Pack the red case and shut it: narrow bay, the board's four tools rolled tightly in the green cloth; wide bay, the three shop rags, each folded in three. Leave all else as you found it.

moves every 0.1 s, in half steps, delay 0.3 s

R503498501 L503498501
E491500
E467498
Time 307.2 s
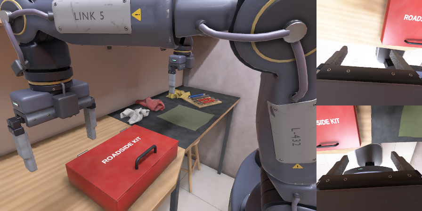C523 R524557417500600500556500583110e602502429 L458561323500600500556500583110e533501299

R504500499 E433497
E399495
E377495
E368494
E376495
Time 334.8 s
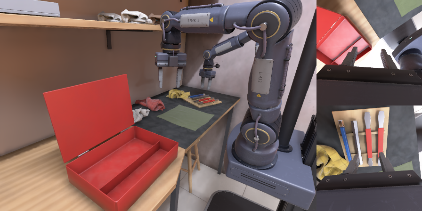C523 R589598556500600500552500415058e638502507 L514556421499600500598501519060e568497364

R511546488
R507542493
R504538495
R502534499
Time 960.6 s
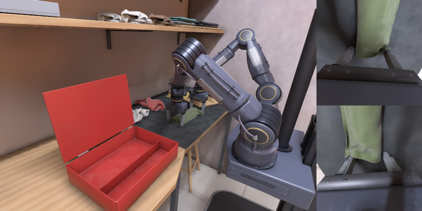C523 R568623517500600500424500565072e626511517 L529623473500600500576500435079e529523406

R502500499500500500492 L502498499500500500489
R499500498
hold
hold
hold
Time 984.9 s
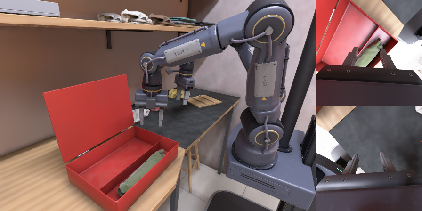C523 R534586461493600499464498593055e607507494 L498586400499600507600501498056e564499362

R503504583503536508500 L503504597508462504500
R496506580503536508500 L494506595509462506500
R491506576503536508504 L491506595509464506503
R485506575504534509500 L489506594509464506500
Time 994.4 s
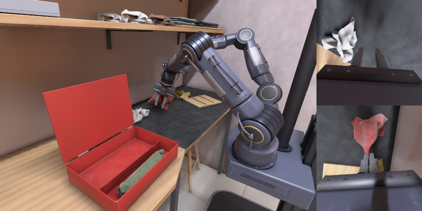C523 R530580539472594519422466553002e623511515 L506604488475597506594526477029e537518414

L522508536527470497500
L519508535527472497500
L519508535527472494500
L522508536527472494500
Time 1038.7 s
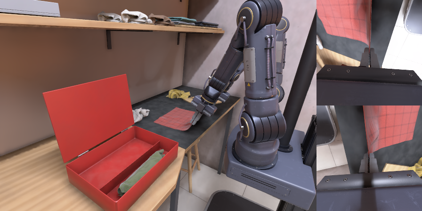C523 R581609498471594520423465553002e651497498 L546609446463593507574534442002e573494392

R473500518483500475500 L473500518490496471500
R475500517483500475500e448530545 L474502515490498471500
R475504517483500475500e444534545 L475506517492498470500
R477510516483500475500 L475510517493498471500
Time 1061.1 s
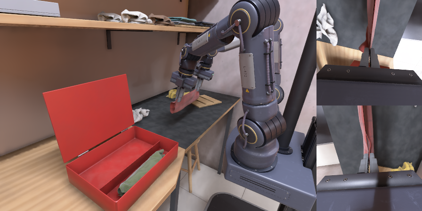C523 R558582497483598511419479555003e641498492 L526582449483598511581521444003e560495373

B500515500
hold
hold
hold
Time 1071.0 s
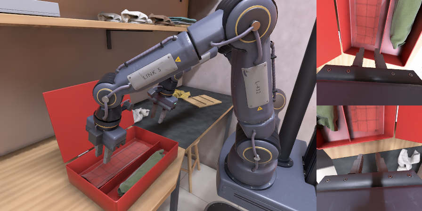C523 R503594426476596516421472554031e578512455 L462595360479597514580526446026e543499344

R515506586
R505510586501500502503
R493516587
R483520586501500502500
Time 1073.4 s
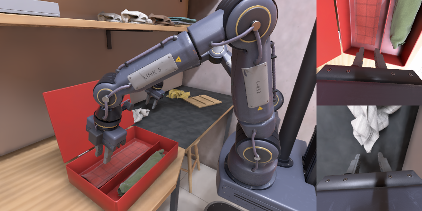C523 R491613507475595517421470554043e580528492 L462595359479597514580526446026e543499344

R498518501
R502514499
R503512501500500500489
R504508499
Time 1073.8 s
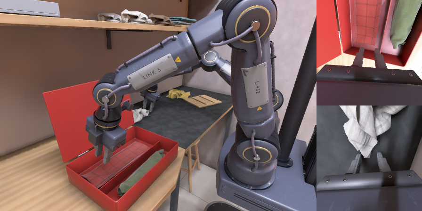C523 R488619508483598512419480555040e573539492 L462595360479597514580526446026e543499344

R508504497498500501492
R508500494
R508500497501502502490
R508500497501500502490
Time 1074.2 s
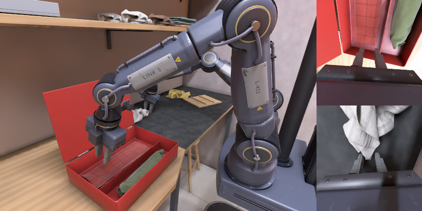C523 R488622508483598512419480555029e572540492 L462595360479597514580526446026e543499344

R509500496500500500497
R508500497
R505502497500500500495
R503500498
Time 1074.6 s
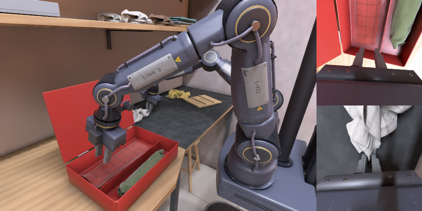C523 R489622507483598512419479555006e573539493 L462595359479597514580526446026e543499344

R505500497
hold
hold
hold
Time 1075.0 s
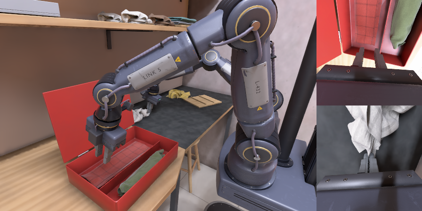C523 R490622506483598512419479555002e574538493 L462595360479597514580526446026e543499344

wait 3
R509478499502500503500 L523484523507494496500
R513454498504500507500 L545472545513488491503
R519436497506500508500 L558464557515486490500
R523438494506500508500e537456501 L557466556514486488500
R535440491506500508500 L557466556514486486500
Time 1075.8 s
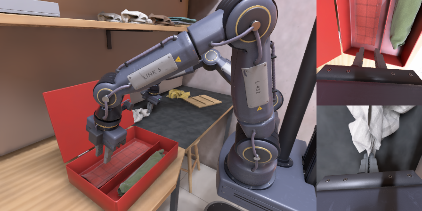C523 R490622506482598512419478555002e575537493 L463594361480597516581526447026e544499344

R548440489506500508500 L557466556514486486505
R556438486504500507500 L557464556514486486500
R558438485504500507500 L556466554513486487500
R560438486504500507500 L556468554514486488500
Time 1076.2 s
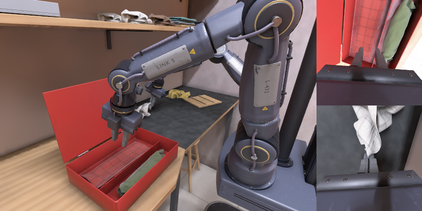C523 R495609505476596516421471554002e583526492 L475587373486596524588523459029e552497341

R560440486504500507500 L555472552514486488500
R559438484504500507500 L556476551515486490500
R556440484504500507500 L555480550516488492500
R556438484503500505500 L557484549516488492500
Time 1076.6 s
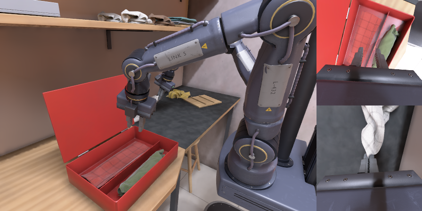C523 R507596502471594520423465553002e597514490 L486581384491594532594519470031e558496337

R556436484502500503500 L557486549516488494500
R556436484502500503500 L557490549517486496500
R555436482 L558490547517486496500
R554436480 L557492546517488496500
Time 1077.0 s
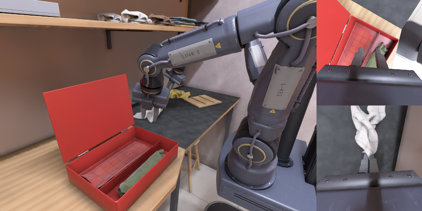C523 R519584499467591523424460551002e612504485 L497576395494591541597515481031e564496333

R554434480 L557492546517488496500
R554434480 L557494546518488495500
R553436481 L556494544518488495500
R547436483 L556494544517490496500
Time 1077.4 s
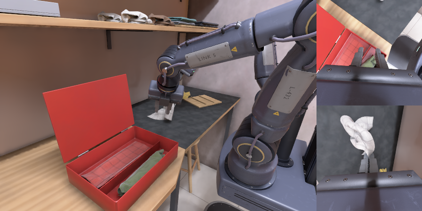C523 R530571495465591524425458551002e627499480 L509575405492586550599513493031e570498328

R540434485 L556492544517490496500
R533434488 L557492546518488495500
R523434492 L555492545518488495500
R517434496 L555492545518490495500
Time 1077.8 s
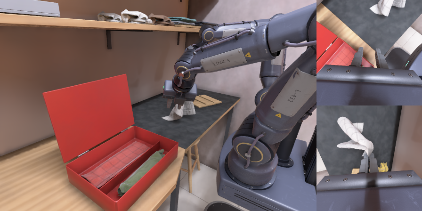C523 R541557491465591524425458551002e639497473 L520574414490579560599510503031e575499324

R512434499 L556492544517490493500
R509434499 L557492546517490493500
R509440499 L552492542517492493500
R506462498 L534496525512496497500
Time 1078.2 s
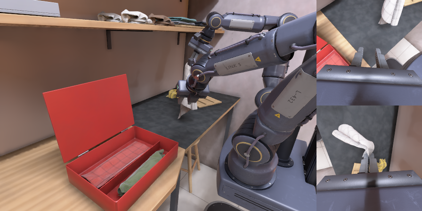C523 R546543489465591524425458551002e644496470 L532572424487572569599506512031e577501322

L516498509
R502498499 L503498501
hold
hold
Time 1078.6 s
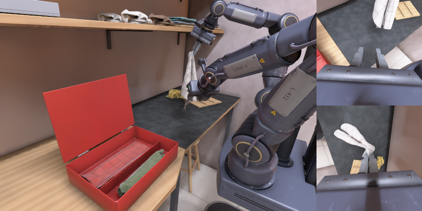C523 R548532489465591523425458551002e644496470 L542571432486564575598500519031e576500322

hold
R499500498
L499500498
hold
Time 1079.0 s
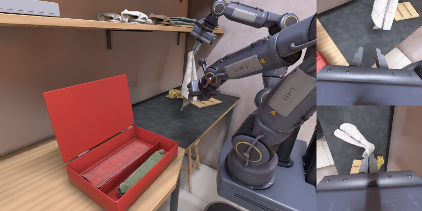C523 R548531489465591524425458551002e644496470 L542571432486564575598500518031e576501322

hold
L502500499
hold
hold
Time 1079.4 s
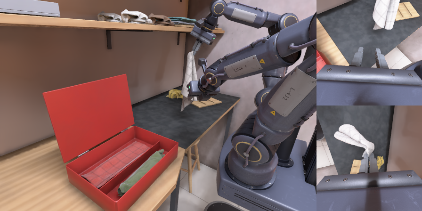C523 R547532489465591524425458551002e644496471 L542571432486564575598500518031e576501322

hold
hold
hold
hold
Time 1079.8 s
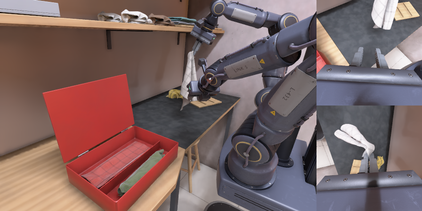C523 R547532489465591524425458551002e644496471 L542571432486564575598500518031e576501322

hold
hold
hold
hold
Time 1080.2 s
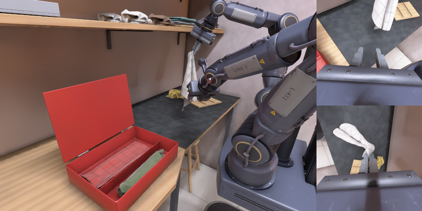C523 R547532489465591524425458551002e644496471 L542571432486564575598500518031e576501322

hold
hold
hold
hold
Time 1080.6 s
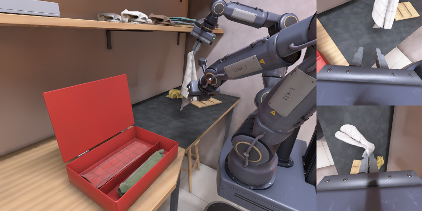C523 R547532489465591524425458551002e644496471 L542571432486564575598500518031e576501322

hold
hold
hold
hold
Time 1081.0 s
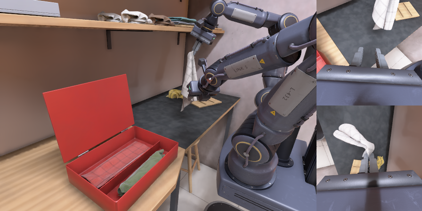C523 R547532489465591524425458551002e644496471 L542571432486564575598500518031e576501322

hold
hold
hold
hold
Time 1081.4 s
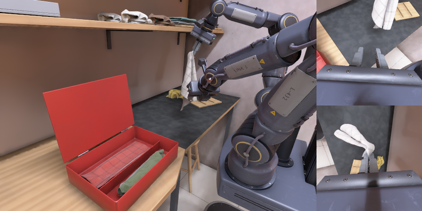C523 R547532489465591524425458551002e644496471 L542571432486564575598500518031e576501322

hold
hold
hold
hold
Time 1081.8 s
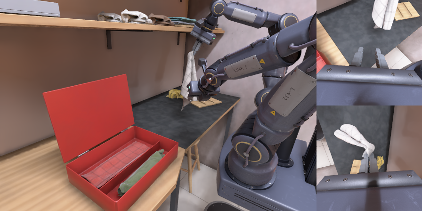C523 R547532489465591524425458551002e644496471 L542571432486564575598500518031e576501322

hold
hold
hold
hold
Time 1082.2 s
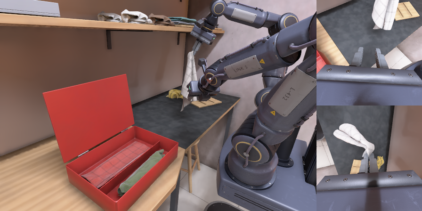C523 R547532489465591524425458551002e644496471 L542571432486564575598500518031e576501322

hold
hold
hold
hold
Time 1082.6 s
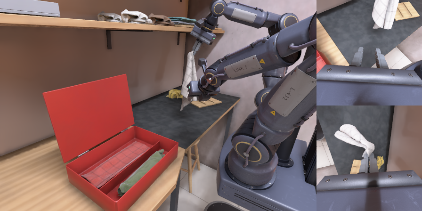C523 R547532489465591524425458551002e644496471 L542571432486564575598500518031e576501322

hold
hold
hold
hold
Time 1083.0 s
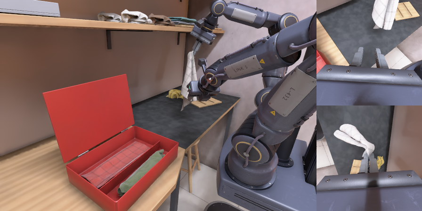C523 R547532489465591524425458551002e644496471 L542571432486564575598500518031e576501322

R502498499509480496500
R502498499515460490500
R502500499520450487500
R502500499520450487500
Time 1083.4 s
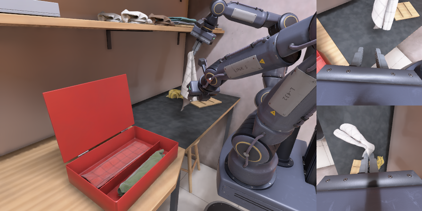C523 R547532489465591524424458550002e644496471 L542571432486564575598500518031e576501322

R502498499520448487500
R502498499518450488500
R500500500518450488500
R502500499520448487500
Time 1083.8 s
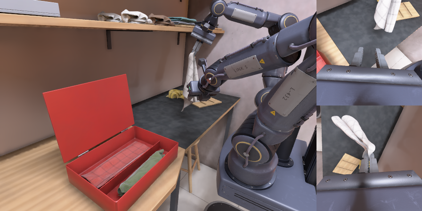C523 R548532489465591524409461514002e644496470 L542571432486564575598500518031e576501322

R502498499520448487500
R502498499520448487500
R502498499520450487500
R502498499520448487500
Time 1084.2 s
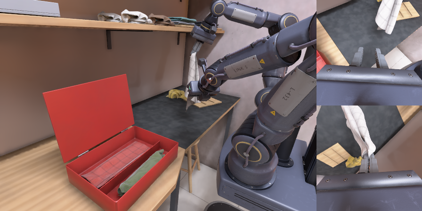C523 R548532489465591524408471475002e644496471 L542571432486564575598500518031e576501322

R502498499520448487500
R502500499518450488500
R502500499520448487500
R502498499520448487500
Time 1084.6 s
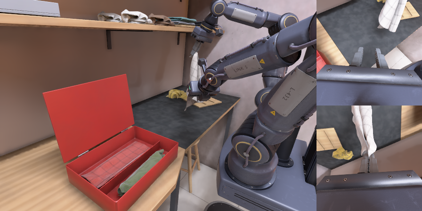C523 R548532489465591524419484443002e644496471 L542571432486564575598500518031e576501322

R500498500520450487500
R500500500518454488500
R502500499512470492500
hold
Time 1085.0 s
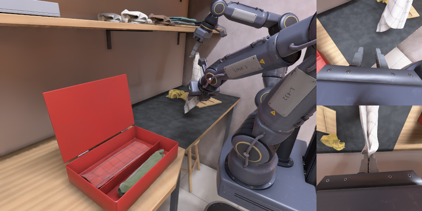C523 R548531489465591524448502414002e644496471 L542571432486564575598500518031e576501322

hold
R502498499500500500500
hold
hold
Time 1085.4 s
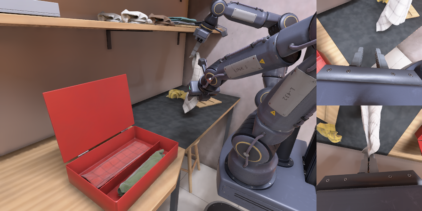C523 R548532489465591524465511407002e644496471 L542571432486564575598500518031e576501322

hold
hold
hold
hold
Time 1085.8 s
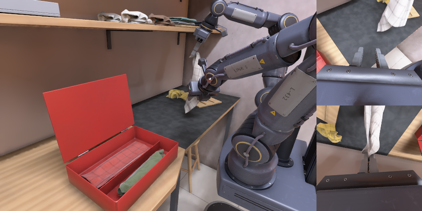C523 R548532489465591524465511407002e644496471 L542571432486564575598500518031e576501322

hold
hold
hold
hold
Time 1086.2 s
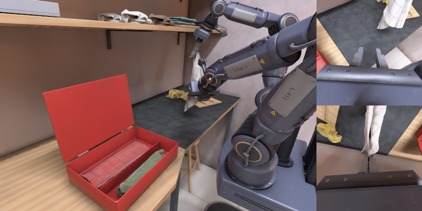C523 R548532489465591524465511407002e644496471 L542571432486564575598500518031e576501322

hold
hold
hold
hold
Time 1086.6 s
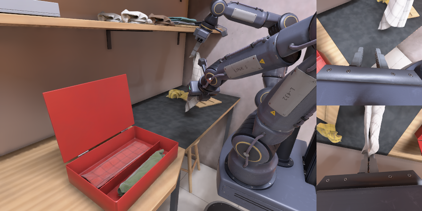C523 R548532489465591524465511407002e644496471 L542571432486564575598500518031e576501322

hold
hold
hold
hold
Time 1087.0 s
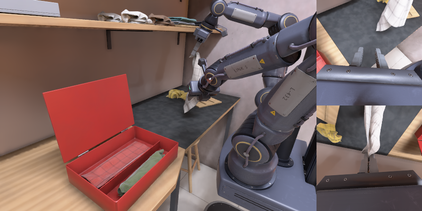C523 R548532489465591524465511407002e644496471 L542571432486564575598500518031e576501322

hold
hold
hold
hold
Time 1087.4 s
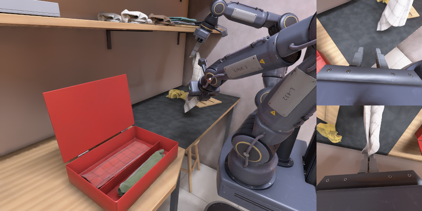C523 R548532489465591524465511407002e644496471 L542571432486564575598500518031e576501322

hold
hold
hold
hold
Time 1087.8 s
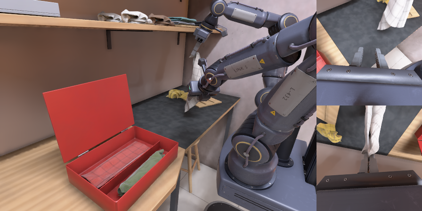C523 R548532489465591524465511407002e644496471 L542571432486564575598500518031e576501322

R502500499490526507500 L504498507500498500500
R502500499480552513500 L510496515503496501500
R500498500476566518500 L512494518503494501500
R500498500476568518500 L514494517503494501500
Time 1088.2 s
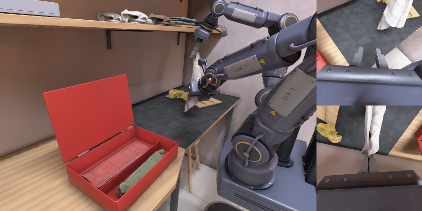C523 R548532489465591524465511407002e644496471 L542571432486564575598500518031e576501322

R502498499475566517500 L513492515503494501500
R502500499473566518500 L513494515503494501500
R502500499473566518500 L511494517504496502500
R502498499473568518500 L512494518504496502500
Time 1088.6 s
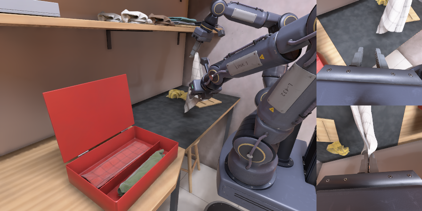C523 R547532489465591524425489435002e644496471 L544570436482563576597500522031e577499325

R502498499473568518500 L512494518503496501500
R502498499475566517500 L511494517503494501500
R502500499475568517500 L511494517504494502500
R502500499475568517500 L513494515503496501500
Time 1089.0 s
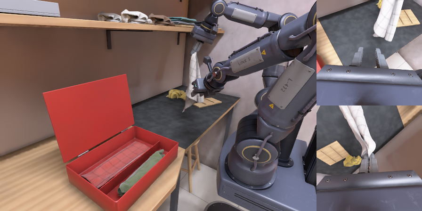C523 R547532489465591524407469480002e644496470 L546569440479561577597501526031e579498328

R501498497473568518500 L514494517503496501500
R501498497473568518500 L512494518504496499500
R502498499475568520500 L511494517506494501500
R500500500475568520500 L513494515
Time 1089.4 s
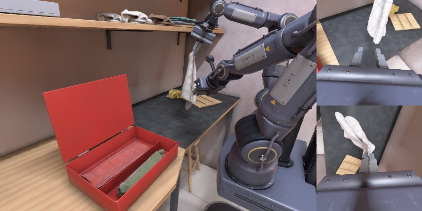C523 R548532489466591524414459532002e644496470 L549568443476559577596501530031e584496332

R502498499473568518500 L514494517503496501500
R502500499473566518500 L511494517503494501500
R502500499473566518500 L511494517504494502500
R501498497473566518500 L513494515504496502500
